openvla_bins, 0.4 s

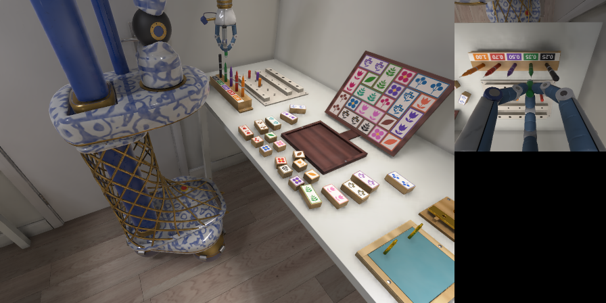R -5 -443 998, 3 75 66, 8 -66 75, 8, tips 0 -13 145, 10 6 145, -10 6 145. Base. Camera 1312, -2 -76 -65

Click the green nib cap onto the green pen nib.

126 128 128 129 127 129 0 128 128 128 128 128 128 128 128 128 128 128 128
